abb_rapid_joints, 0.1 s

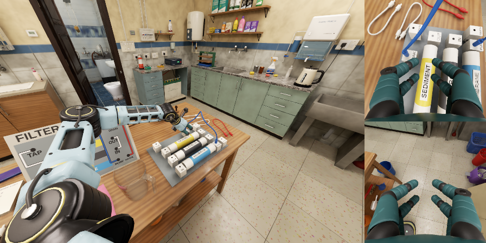R joints 47 62 -10 111 62 -96 114, 538 -379 312, 67 -1 -74, -1 -100 0, 26, tips 18 -21 131, 19 21 131, -19 21 131, -19 -20 131. L joints 102 71 -113 96 -101 43 -67, 599 382 112, 59 -7 -80, -12 -99 0, 24, tips 19 20 131, 19 -20 131, -19 -20 131, -19 20 131. Torso joints 652. Base. Head 37 34. Camera 124 53 571, 66 50 -57, 60 -80 0
T_ROB_R: MoveAbsJ [46.7,62.2,-10.0,111.4,62.1,-95.9,113.7], vmax, fine, tool0;
T_ROB_R: g_MoveTo 25.6;
T_ROB_R: Set_thumb [18.3,-21.0,130.6];
T_ROB_R: Set_index [18.6,20.9,130.8];
T_ROB_R: Set_middle [-18.6,20.7,131.2];
T_ROB_R: Set_ring [-18.6,-20.4,131.1];
T_ROB_L: MoveAbsJ [101.8,71.5,-112.9,95.5,-101.2,43.3,-66.9], vmax, fine, tool0;
T_ROB_L: g_MoveTo 23.6;
T_ROB_L: Set_thumb [18.5,20.1,130.8];
T_ROB_L: Set_index [18.6,-19.7,131.2];
T_ROB_L: Set_middle [-18.6,-20.0,131.2];
T_ROB_L: Set_ring [-18.6,19.9,131.0];
Set_torso [652.5];
Set_base [0.0,0.0,0.0];
Set_head [36.9,34.4];

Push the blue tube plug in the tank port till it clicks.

T_ROB_R: MoveAbsJ [46.5,62.2,-10.0,111.5,62.0,-95.8,113.8], vmax, fine, tool0;
T_ROB_R: Set_index [18.6,20.6,130.8];
T_ROB_R: Set_middle [-18.6,20.3,131.1];
T_ROB_R: Set_ring [-18.6,-21.0,131.2];
T_ROB_L: MoveAbsJ [97.9,72.4,-110.5,82.0,-78.7,39.3,-101.2], vmax, fine, tool0;
T_ROB_L: g_MoveTo 23.9;
T_ROB_L: Set_thumb [18.5,19.7,131.0];
T_ROB_L: Set_index [18.6,-20.1,131.2];
T_ROB_L: Set_middle [-18.6,-19.7,131.2];
Set_base [-0.1,0.1,0.0];
Set_head [36.8,34.5];
